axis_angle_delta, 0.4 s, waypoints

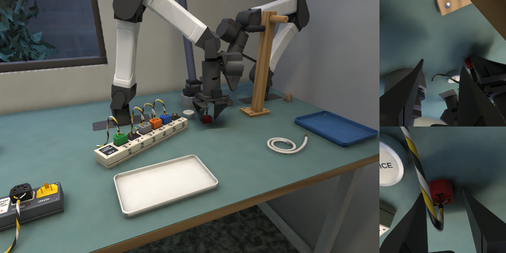R 181 -24 820, 11 0 -99, 10 100 1, 52. L 120 115 889, 11 -42 -90, 84 -45 31, 52. Camera 847 -369 1156, -83 34 -45, 39 92 -1

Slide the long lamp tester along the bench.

right position: 3.3 -0.4 3.1; rotation: 0.37 0.34 -0.87 2.2; gripper: 6.1
left position: -0.6 -0.8 0.8; rotation: 0.65 -0.28 -0.71 3.2
